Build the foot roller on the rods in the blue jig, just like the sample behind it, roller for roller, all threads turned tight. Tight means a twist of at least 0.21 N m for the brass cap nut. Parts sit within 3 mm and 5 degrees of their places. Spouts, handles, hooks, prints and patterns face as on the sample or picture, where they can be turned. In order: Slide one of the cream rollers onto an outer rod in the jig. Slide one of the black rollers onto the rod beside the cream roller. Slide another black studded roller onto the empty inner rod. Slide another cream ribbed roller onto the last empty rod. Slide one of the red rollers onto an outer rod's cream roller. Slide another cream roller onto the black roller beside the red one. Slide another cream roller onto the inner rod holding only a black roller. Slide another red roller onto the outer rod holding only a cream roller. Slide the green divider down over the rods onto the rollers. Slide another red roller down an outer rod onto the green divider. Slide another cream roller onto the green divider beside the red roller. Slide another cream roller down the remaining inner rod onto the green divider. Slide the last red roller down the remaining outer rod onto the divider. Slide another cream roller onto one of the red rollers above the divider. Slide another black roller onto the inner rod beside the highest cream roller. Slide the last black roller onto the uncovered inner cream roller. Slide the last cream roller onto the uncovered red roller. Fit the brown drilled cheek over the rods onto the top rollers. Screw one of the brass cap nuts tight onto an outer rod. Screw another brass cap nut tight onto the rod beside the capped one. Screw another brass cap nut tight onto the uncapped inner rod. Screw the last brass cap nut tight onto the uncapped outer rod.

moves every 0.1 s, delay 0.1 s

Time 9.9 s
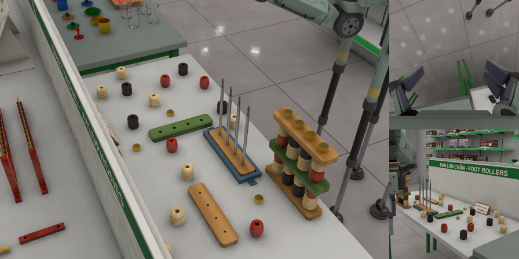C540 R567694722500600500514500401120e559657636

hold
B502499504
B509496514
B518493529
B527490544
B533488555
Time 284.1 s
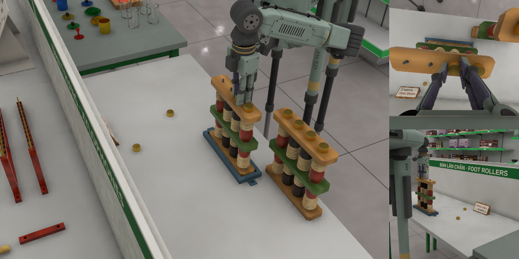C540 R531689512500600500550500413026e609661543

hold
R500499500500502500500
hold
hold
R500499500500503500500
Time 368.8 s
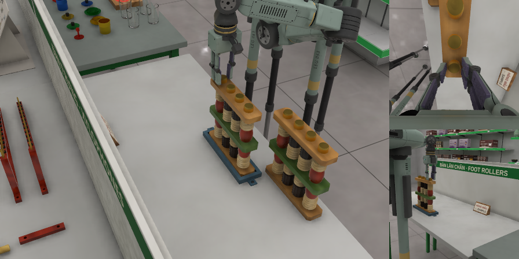C540 R520687536500600500421500439033e606651547

R500500500500444500500e501499501
R500500499500443500500e501498501
R500500499500444500500e500499501
R500500500500445500500e500502498
R500500500500445500500e499504497
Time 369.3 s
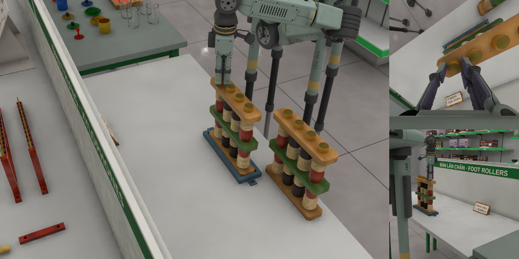C540 R520687536500600500501500400033e606650548

R500500500500444500500e500501499
R500500500500444500500e500499501
R500500500500445500500e500499501
R500500500500444500500e500498501
R500500500500444500500e500499500
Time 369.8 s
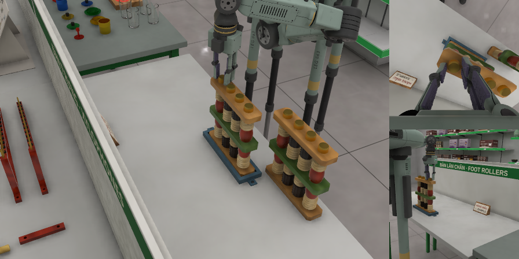C540 R520687536500600500586500450033e606651547

R500500500500445500500e500502498
R500500500500445500500e500504498
R500500500500444500500e501498502
R500500500500443500500e501498502
R500499500500443500500e500500500
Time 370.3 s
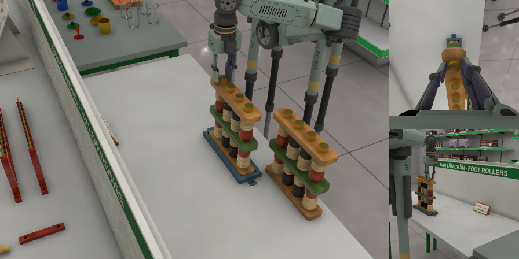C540 R520687536500600500588500547033e606651548

R500500500500445500500e501497502
R500500500500451500500
R500500501500459500500
R500500500500476500500
hold
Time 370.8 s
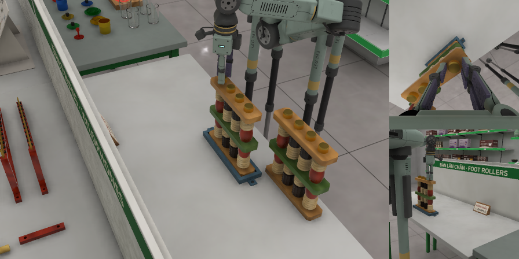C540 R520687536500600500521500598033e606646551

R500500500500499500500
hold
R500500500500502500467
R500500500500509500500
R500500500500520500500
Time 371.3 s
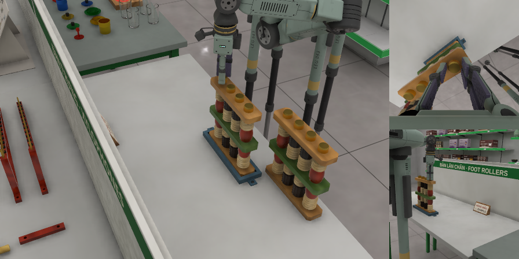C540 R520687536500600500523500597028e606646551

R500500500500535500500
R500500500500548500500e496524483
R500500500500555500500
R500500500500555500500e493525484
R500500500500556500500e496513492
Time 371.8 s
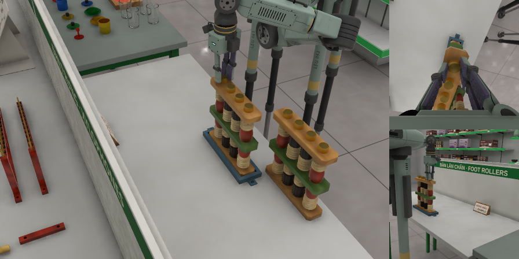C540 R520687536500600500582500557026e605655544

R500500500500556500500e500501499
R500500499500555500500e500501499
R500500499500556500500e500500500
R500500499500557500500e501498501
R501500499500555500500e500501499
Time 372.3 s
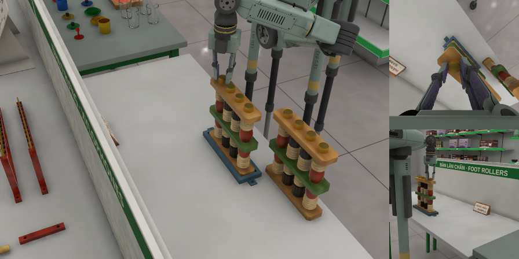C540 R520687536500600500586500450026e604659542

R500500499500555500500e500500500
R500500499500556500500e499502499
R500500499500556500500e499501499
R500500499500555500500e501498501
R500500499500556500500e500500500
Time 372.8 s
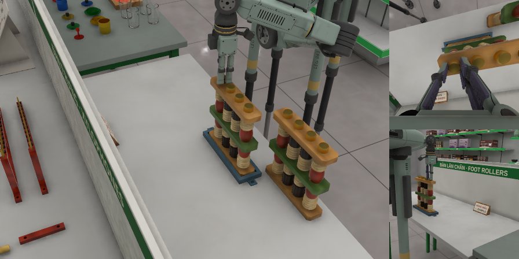C540 R520687536500600500513500401026e603660542

R500500500500556500500e500501499
R500500499500556500500e501497501
R500500500500555500500e500500500
R500500500500556500500e500501499
R500500500500556500500e501497501
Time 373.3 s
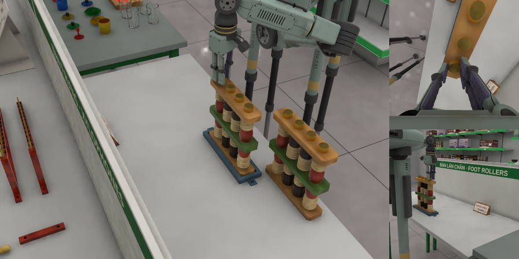C540 R520687536500600500422500438026e604659542

R500500500500555500500e500500500
R500500500500556500500e499501499
R500500500500556500500e501498501
R500500500500556500500e500500500
R500500500500557500500e499502499
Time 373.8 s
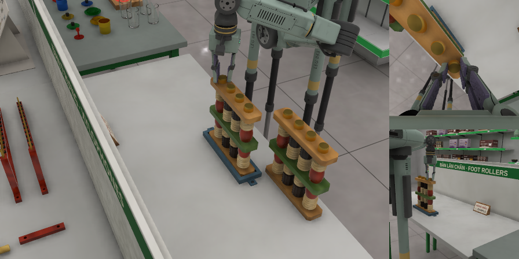C540 R520687536500600500406500533026e604659542

R500500500500555500500e498506496
R500500500500549500500e500502499
R500500500500538500510e499503498
R500500500500515500506
R500500500500490500500
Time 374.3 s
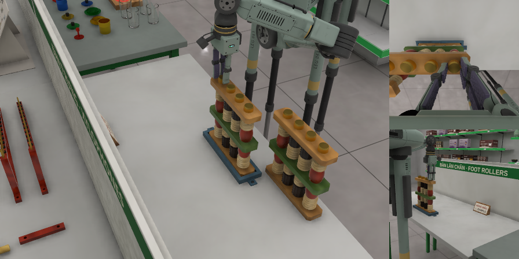C540 R520687536500600500461500592033e603661541

R500500500500466500500e505483510
R500500500500451500500e509474516
R500500500500445500500
R500500500500444500500e504485510
R500500500500443500500e502495504
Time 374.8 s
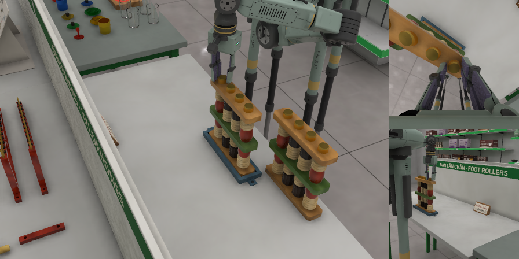C540 R520687536500600500410500543032e605652546

R500499500500443500500e502496503
R500499500499444500500e501498502
R500500500499444500500e500501499
R500501500500445500500e501501499
R500500500500444500500e500500500
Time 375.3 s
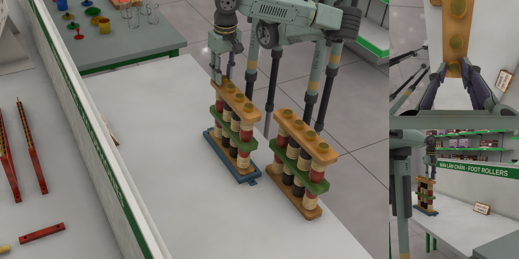C540 R520687536500600499417500444032e606651548

R500500500500444500500e500503498
R500500500500445501500e500504497
R500500500500443500500e501498501
R500500500500443500500e500497502
R500500500500444500500e500500500
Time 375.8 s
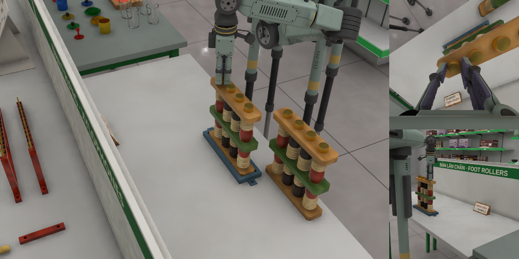C540 R520687536500600500504500400032e606651547

R500500500500443500500e500501499
R500500500500444500500e500500500
R500500500500444500500e499502498
R500500500500443500500e500499501
R500500500500443500500e501497502
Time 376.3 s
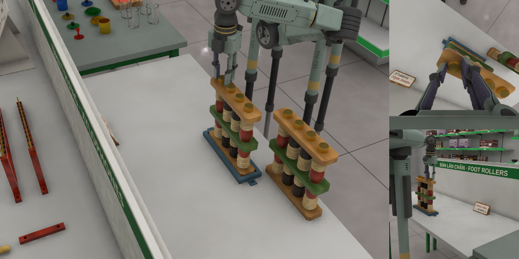C540 R520687536500600500592500462032e606651547

R500500500500444500500e500500500
R500500500500445500500e500503498
R500500500500443500500e500502499
R500500500500444500500e500500500
R500500500500444500500e500499501
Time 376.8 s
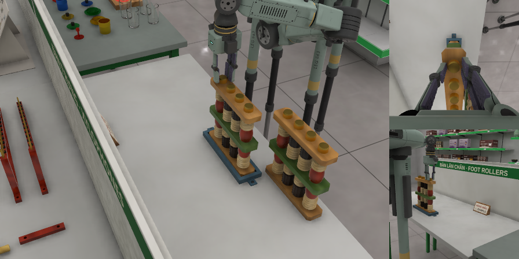C540 R520687536500600500586500551032e606651547

R500500500500446500500e501494504
R500500500499451500500
R500500500499460500500
R500500500500476500500
hold
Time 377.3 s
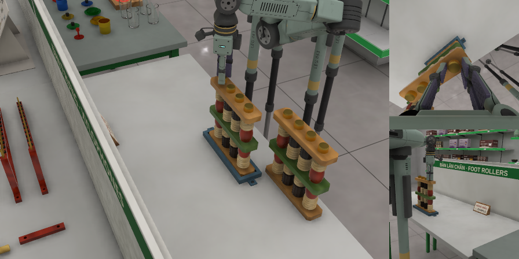C540 R520687536500600499518501598032e607646551

hold
R500500500500500500500
hold
R500500500500501500468
R500500500500509500500
R500500500500520500500
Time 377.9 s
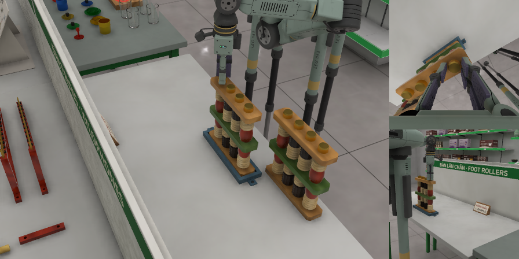C540 R520687536500600500516500599029e607645551

R500500500500535500500
R500500500500549500500e496524483
R500500500500555500500
R500500500500555500500
R500500500500556500500e496514491
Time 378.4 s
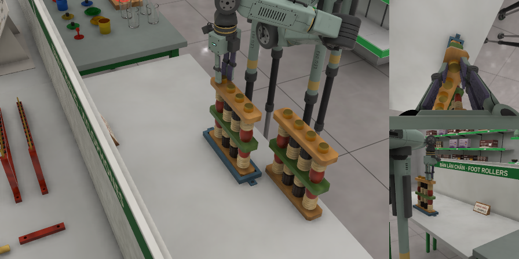C540 R520687536500600499580500559026e605655544

R500500500501556500500e499505497
R500500500500556500500e500501499
R500500500500557500500e501498501
R500500500500557500500e500500500
R500500500500556500500e499501499
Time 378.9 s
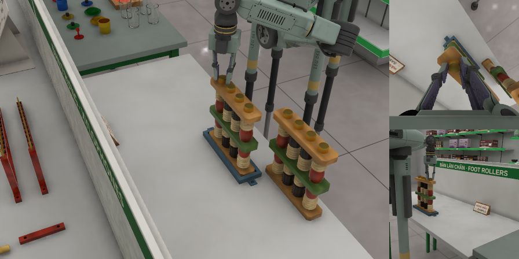C540 R520687536500600500592500462026e604659542

R500500500500556500500e501497501
R501500500500557500500e500500500
R500500500500556500500e499501499
R500500499500556499500e500497501
R500500500500556500500e500500500
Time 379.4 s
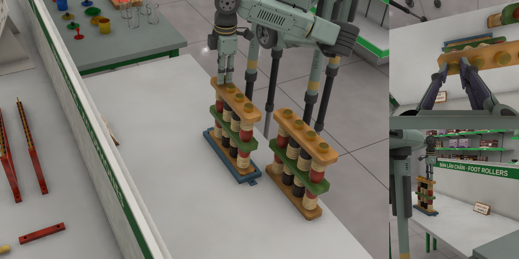C540 R520687536500600500515500401026e603660542

R500500499500556500500e500501499
R500500499500556500500e501498501
R500500499500556500500e500500500
R500500499500555500500e500502499
R500500499500556500500e501498501
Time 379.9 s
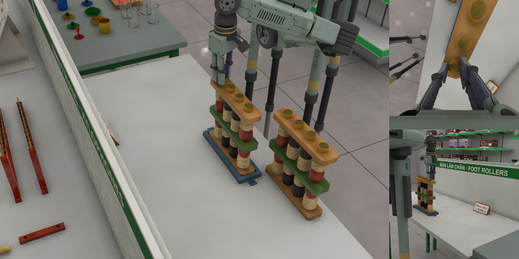C540 R520687536500600500423500436026e603659542

R500500499500556500500e501500500
R500500499500556500500e500500500
R500500499500556500500e501498501
R500500500500556500500e501501500
R500500500500557500500e500502499
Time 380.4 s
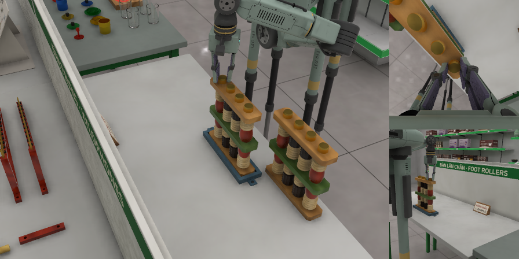C540 R520687536500600500405500533026e603659542

R500500499500555500500e500501499
R500500500500549500500e500502499
R500500500500538500510e498506496
R500500500500515500506
R500500500500490500500
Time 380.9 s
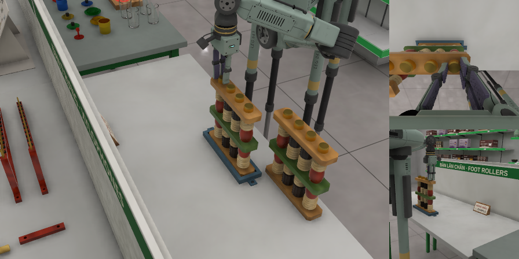C540 R520687536500600500461500592028e603661541

R500500500500466500500e506483510
R500500500500452500500e508475516
R500500500500445500500
R500500500500444500500e504485510
R500500500500444500500e502495503
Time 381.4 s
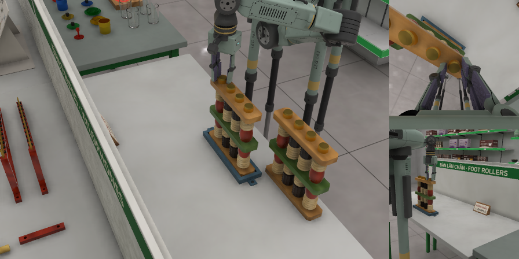C540 R520687536500600500409500543032e605653546

R500500500500444500500e502496503
R500500500500444500500e501498501
R500499500500444500500e500501499
R500500500500444500500e500501499
R500500500499445500500e500500500
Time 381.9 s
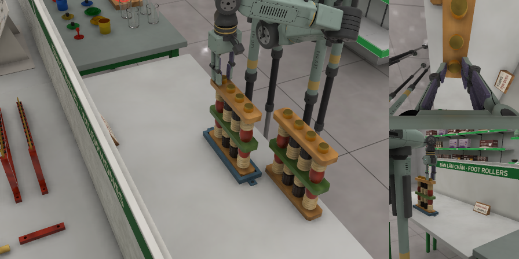C540 R520687536500600500418500443032e606651547

R500500500499445500500e500503498
R500500500500445500500e500499501
R500500500500444500500e500497502
R500500500500443500500e500500500
R499500500500445501500e500503498
